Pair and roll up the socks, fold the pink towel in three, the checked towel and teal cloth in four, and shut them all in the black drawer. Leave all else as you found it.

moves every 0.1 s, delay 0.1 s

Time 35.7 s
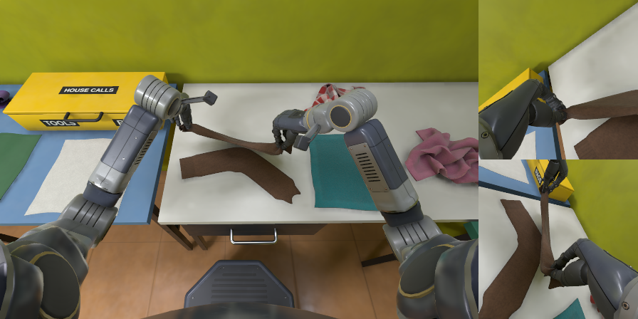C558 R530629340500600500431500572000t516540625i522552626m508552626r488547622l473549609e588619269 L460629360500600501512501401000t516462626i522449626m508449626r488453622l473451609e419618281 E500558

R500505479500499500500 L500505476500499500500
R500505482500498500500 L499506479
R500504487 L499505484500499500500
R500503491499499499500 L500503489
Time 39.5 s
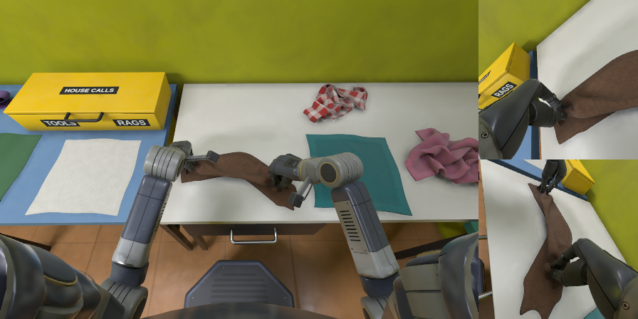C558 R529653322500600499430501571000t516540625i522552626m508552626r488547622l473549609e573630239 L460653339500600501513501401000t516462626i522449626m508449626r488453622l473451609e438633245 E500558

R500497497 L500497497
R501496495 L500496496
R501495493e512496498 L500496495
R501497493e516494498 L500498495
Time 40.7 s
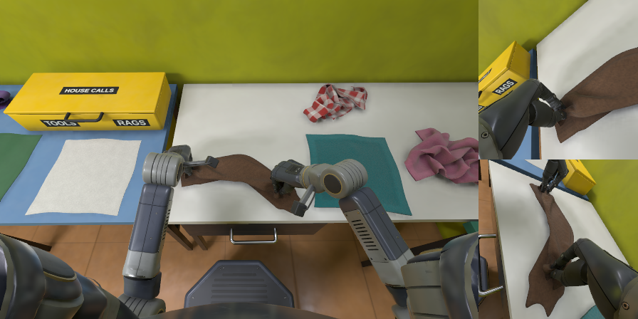C558 R530653318500600499430501571000t516540625i522552626m508552626r488547622l473549609e585625237 L459653335500600501513501401000t516462626i522449626m508449626r488453622l473451609e448633239 E500558

hold
Rt506544474i496474487m497487493 Lm497512493
R501500498t503531484i498485493m496495496r499508501l498506501e506497500 Lt503468484i498514494m497505496r499493501l498494501
R501500497t500501497i499507500m495512500r499520501l497519502e511495501 Lt500498497i499493500m499487500r499479502l497481502
R501500497t499479499i500523499m498519500r499526500l499525500e512494501 Lt499521499i500477499m500476500r499470501l499475500
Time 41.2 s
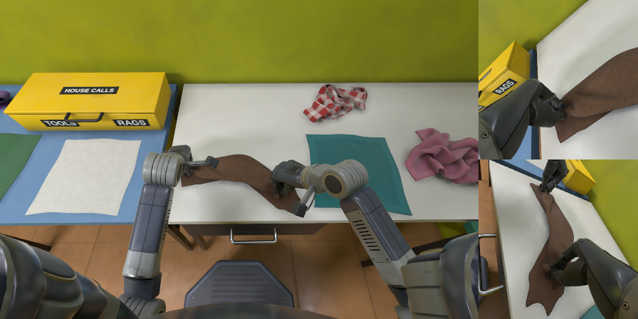C558 R531653317500600499430501571000t515541624i522554626m505555625r487555623l471557611e588624237 L459653335500600501513500401000t516460625i523446626m503445625r487444623l471443611e448633239 E500558

R502500497t500473500i499523499m499522500r500518499e511494501 Lt499526500i498477500m501480500r500480500l501481499
R502499497t500476501i499523498m499519500r501509499e511493501 Lt499523500i498476498m501485500r501492498
Rt500491500i498514498m498514499r501507499l502507499e511493501 Lt500508500i498485498r501497498l501493499
R501500498i499506499m499509499e511493502 Li499490497m500497500r501497499l501495499
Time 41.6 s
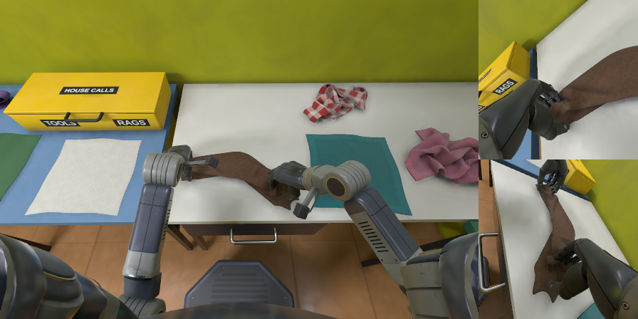C558 R531653316500600499430501571048t515516624i521579625m504578625r487574622l471575610e591622237 L459653335500600501513501401046t515484624i520421625m504424625r487425622l472424610e448633239 E500558

R502500497t500501500i500498501m500501500r500503500e511493501 Li501501500
R502500497i501495501m501496501l500501500e510493501 Li501506502
R502500497i501495501m500495501e510493501
R502500497m500496500e510493502 Li500504501
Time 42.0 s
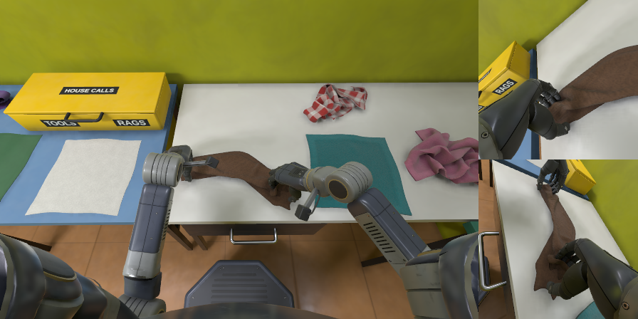C558 R532653315500600499430501571048t515516624i521579625m504579625r487578622l473580609e597618238 L459653335500600501513501401047t515484625i521421626m504422625r488422622l472420609e449633239 E500558

R502499497e510493502
R502499497m500498500e507495500
R501500497e503497498
R501500497
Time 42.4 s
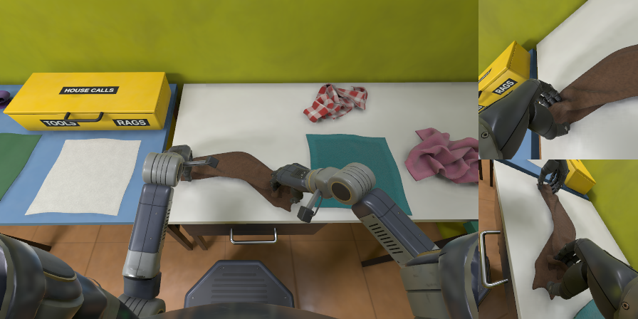C558 R533653315500600499430501571046t515516624i521577625m504577625r487578622l472580609e600615238 L459653335500600501513501401047t515484625i521422626m504422625r488422622l472420609e448633239 E500558

R501500497m500501500
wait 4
Rm500499500
L499500499
hold
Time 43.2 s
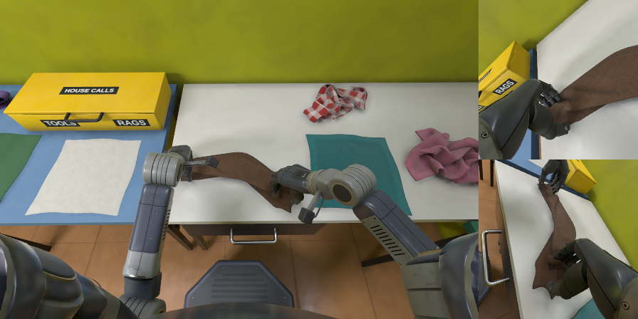C558 R534653314500600499430501571046t515516624i521577625m504577625r487578622l472580609e600615237 L459653335500600501513501401047t515484625i521422626m504422625r488422622l472420609e449633238 E500558

hold
L499500499
Rm501500500
R500499500 L499499499
R500494499 L500494499
R500488499 L500488499
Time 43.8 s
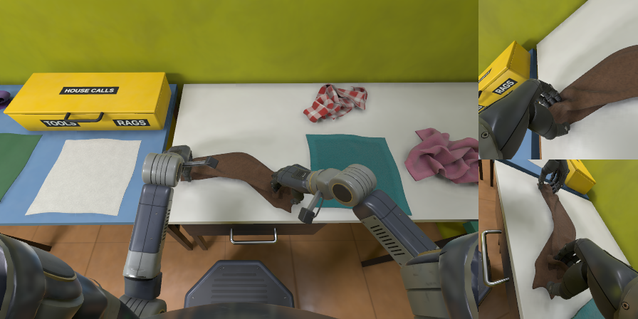C558 R534653314500600499430501571046t515516624i521577625m505577625r487578622l472580609e600615238 L459653335500600501513500401046t515484625i521422626m504422625r488422622l472420609e447633239 E500558

R499482499m499500500 L499482500500502500500
R500478499 L499478500500504500500
R502479499 L497477500500509500500
R505482499 L493479500500513500500
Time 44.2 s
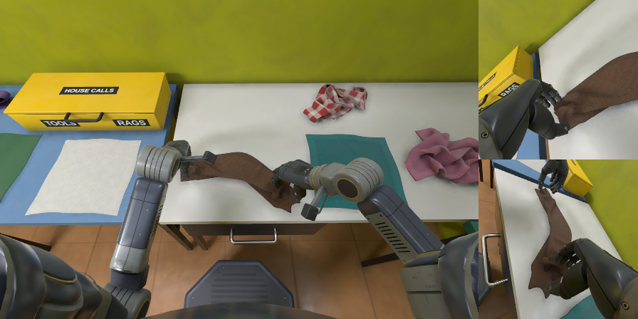C558 R534646314500600499430501571046t515516624i521577625m504577625r487578622l472580609e601615240 L459646335500600501510501401046t515484625i521423626m504422625r488422622l472420609e438633245 E500558

R509485499 L489482501500515500500
R512487499 L486484502500515500500
R513490499 L485487502500514500500
R513494499 L485490502500512500500
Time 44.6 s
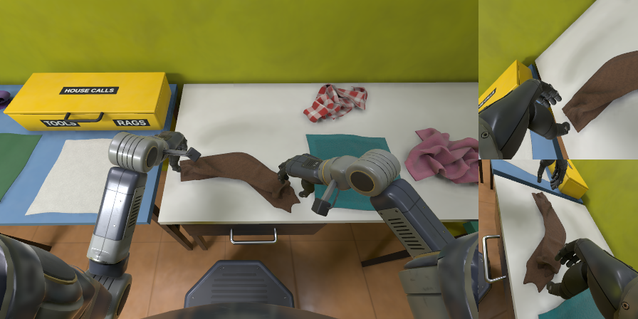C558 R538638314500600500430501571046t515516624i521577625m504577625r487578622l472580609e604612240 L454637336500600501486501401046t515484625i521423626m504422625r488422622l472420609e426630252 E500558

R510497499 L487494502500509500500
R507498499 L491496501500506500500
R504499499 L496498500
hold
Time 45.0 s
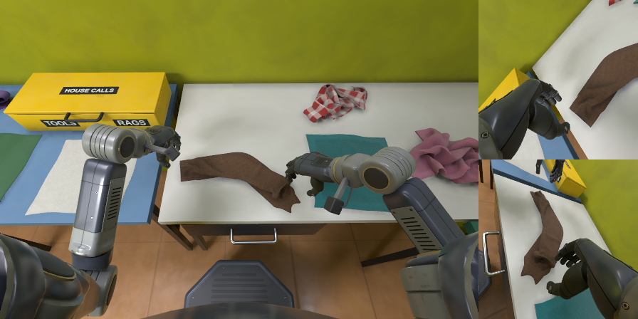C558 R542637314500600499430501571046t515516624i521577625m504577625r487578622l472580609e605611238 L450635337500600501475500403046t515484625i521423626m504422625r488422622l472420609e422629253 E500558

hold
hold
R497501499t500492500i500508500m500508500r500508500l501505500
R493503498501500501500
R489505497502499502500
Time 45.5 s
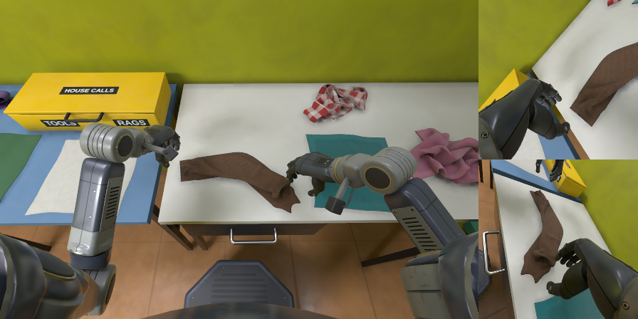C558 R541638314500600500430501571054t515512624i521582626m504581625r487582622l473583610e604611238 L449635337500600500475500403046t515484625i521423626m504422625r488422622l472420609e422629253 E500558

R488507497502499502500l500503500
R488508497502499502500l499503500
R489509498502499502500
R492510498502499501500
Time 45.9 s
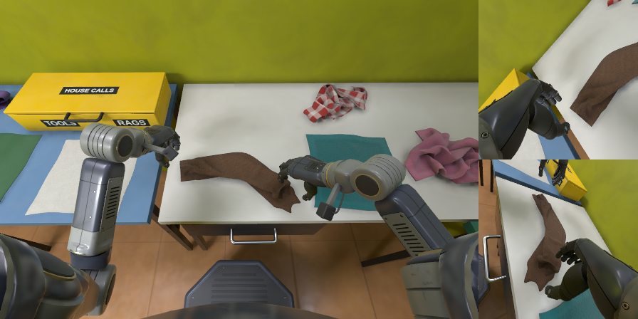C558 R536641313497600502429496570062t515508624i521585625m504585625r487586622l473587609e602613236 L450635337500600500475500403046t515484625i521423626m504422625r488422622l472420609e422629253 E500558

R495511498502499501500e503497496
R496512499e506494498
R498513500e507494500
R499513500e509492503
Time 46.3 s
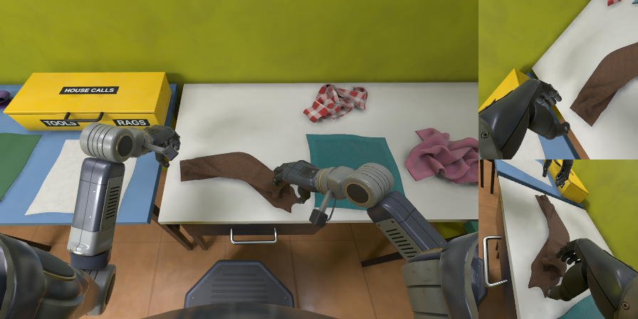C558 R534646313496600504428494569062t515508624i521585625m504585625r487586622l472588609e604611235 L450635337500600501475500403046t515484625i521423626m504422625r488422622l472420609e422629253 E500558

R499514500e511490506
R499513500e510491506
R500510499e507493504
R500507499e506494503
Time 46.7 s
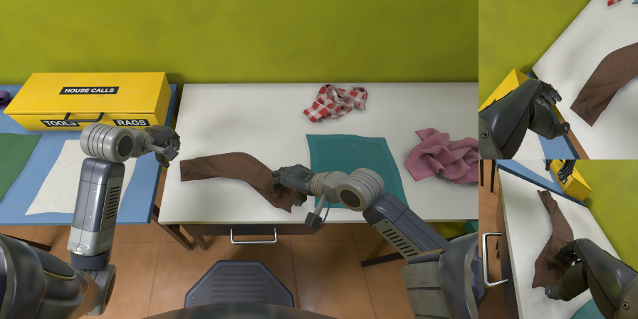C558 R534652313496600504428494569062t515508624i521585625m504585625r487586622l472588609e608608237 L449635337500600500475500403046t515484625i521423626m504422625r488422622l472420609e422629253 E500558

R500505499e506494504
Re504496503
hold
hold
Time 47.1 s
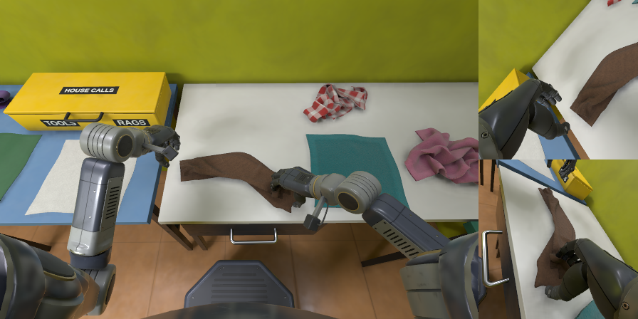C558 R534654313496600504428494569062t515508624i521585625m504585625r487586622l472588609e609606238 L450635337500600501475500403046t515484625i521423626m504422625r488422622l472420609e422629253 E500558

R499500500t500505500i500495500m500495500r500495500l500496500
R498500501
R498500501t500505500i500495500m500495500r500495500l500496500
R498500501t500504500i500495500m500495500r500495500l500496500
R498500501t500504500i500495500m500495500r500495500l500496500
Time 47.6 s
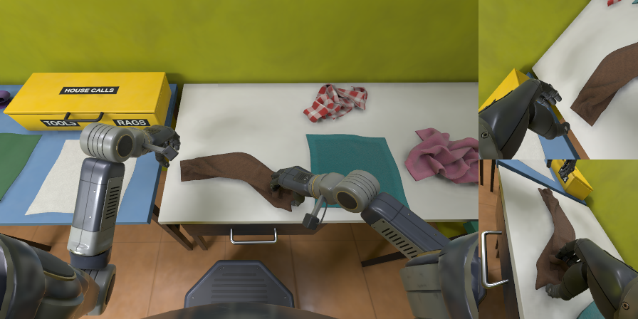C558 R533654314496600504428494569053t515513624i521581625m504580625r487580622l472583610e609607239 L450635337500600500475500403046t515484625i521423626m504422625r488422622l472420609e422629253 E500558

R498500501t500504500i500495500m500495500r500495500l500496500
R498501501t500504500i500495500m500495500r500495500l500496500
R498501501t500504500i500495500m500495500r500495500l500496500
R498500501t500504500i500495500m500495500r500494500l500496500
